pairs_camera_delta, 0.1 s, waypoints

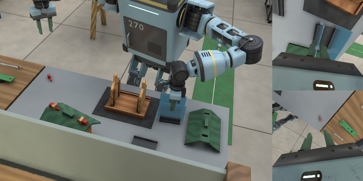R -437 -292 1396, -6 76 65, -83 32 -46, 40. L 170 76 1350, -6 76 65, 15 -64 76, 16. Base. Camera 1022, 6 -75 -65

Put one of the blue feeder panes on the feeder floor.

R: position x=+0 y=+0 z=+0 rotation rx=-0.1 ry=-0.4 rz=-0.2 | L: position x=+0 y=+0 z=+0 grip=-16 | base forward=+0 left=+0 turn_left=+0.0
